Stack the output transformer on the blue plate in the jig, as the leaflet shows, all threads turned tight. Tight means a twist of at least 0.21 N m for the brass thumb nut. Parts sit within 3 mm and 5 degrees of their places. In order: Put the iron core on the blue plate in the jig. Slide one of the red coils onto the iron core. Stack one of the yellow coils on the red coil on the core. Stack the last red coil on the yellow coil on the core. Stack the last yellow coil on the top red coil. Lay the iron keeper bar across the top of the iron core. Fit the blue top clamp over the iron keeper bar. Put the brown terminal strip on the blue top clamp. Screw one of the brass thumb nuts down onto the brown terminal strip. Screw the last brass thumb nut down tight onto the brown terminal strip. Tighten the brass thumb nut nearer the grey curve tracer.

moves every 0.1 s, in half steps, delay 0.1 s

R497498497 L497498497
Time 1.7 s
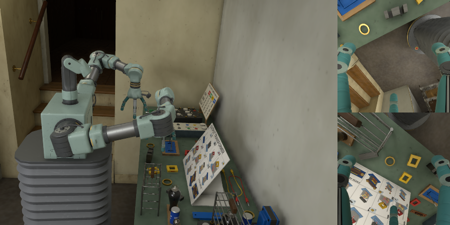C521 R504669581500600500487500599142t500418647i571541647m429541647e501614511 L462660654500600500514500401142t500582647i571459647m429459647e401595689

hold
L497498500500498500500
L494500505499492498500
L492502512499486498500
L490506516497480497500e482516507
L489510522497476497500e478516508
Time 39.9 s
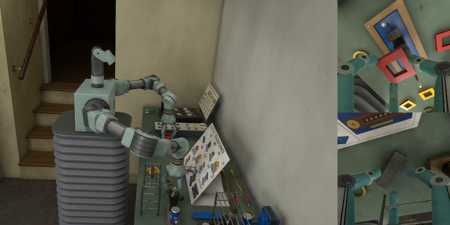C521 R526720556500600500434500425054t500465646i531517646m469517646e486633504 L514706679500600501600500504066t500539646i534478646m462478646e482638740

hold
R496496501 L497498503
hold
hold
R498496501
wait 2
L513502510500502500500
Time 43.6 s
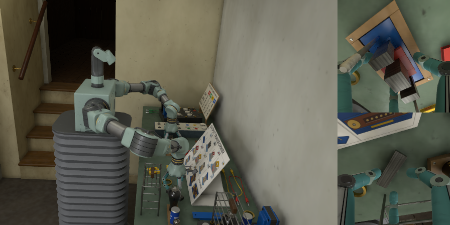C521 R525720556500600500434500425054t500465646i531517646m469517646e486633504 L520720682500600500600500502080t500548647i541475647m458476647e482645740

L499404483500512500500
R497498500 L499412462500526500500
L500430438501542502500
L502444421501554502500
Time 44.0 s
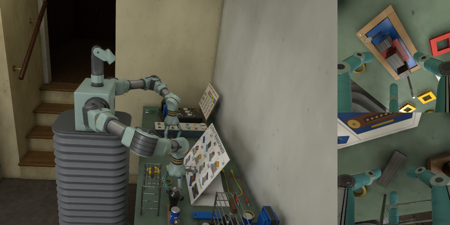C521 R525720556500600500434500425054t500465646i531517646m469517646e486633504 L520708680500600500600500497082t500549647i543475647m457476647e483637739

L504452411501562502500
L504456405498566501500
L503464404498566501500
L503474404497566500500
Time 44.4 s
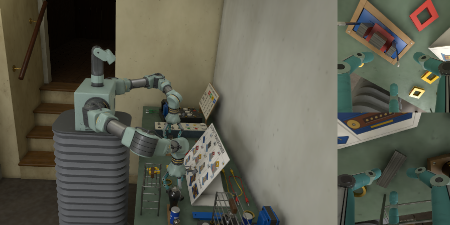C521 R525720556500600500434500425054t500465646i531517646m469517646e486633504 L521699666500600501594501465082t500549647i543475647m457476647e491630729

L503494404499566498500
L502520405499566498500
L504544405500566500500
L504558405500566500500
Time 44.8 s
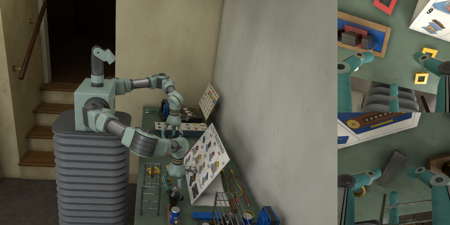C521 R525720556500600500434500425054t500465646i531517646m469517646e486633504 L522698648500600500570500429082t500549647i543475647m457476647e501629712

L504562405500566500500
L502564405499566498500
L501564411499562498500
L502564421499556498500
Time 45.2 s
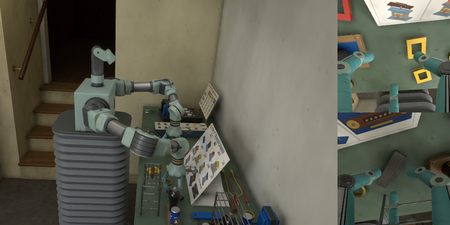C521 R526720555500600500434500425054t500465646i531517646m469517646e486633504 L523708634499600501543501410082t500549647i543475647m457476647e505633699

L500558438499544498500
L500552459497530500500
L499536477497516500500
L499520493
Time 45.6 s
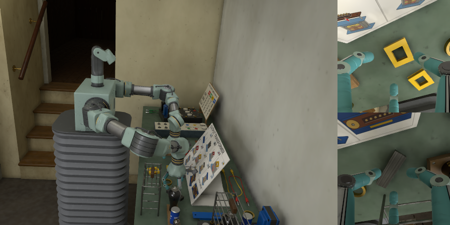C521 R525720555500600500434500425054t500465646i531517646m469517646e486633504 L523719621499600500515500401082t500549647i543475647m457476647e507640686

hold
hold
hold
hold
L497498503
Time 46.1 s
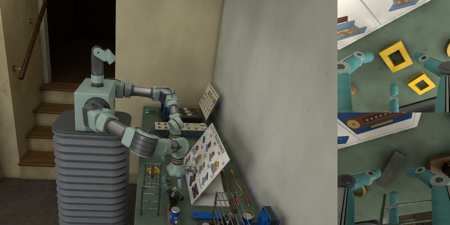C521 R525720555500600500434500425054t500465646i531517646m469517646e486633504 L523721620499600500513500401082t500549647i543475647m457476647e507641686

hold
L497498505
hold
hold
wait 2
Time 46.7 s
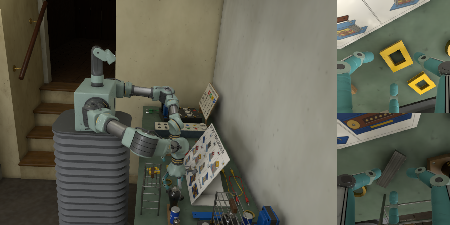C521 R525720556500600500434500425054t500465646i531517646m469517646e486633504 L523721621499600500513500401082t500549647i543475647m457476647e507641686

L498514501
L500532500502502499500
L500546500
L500544500
L498528501
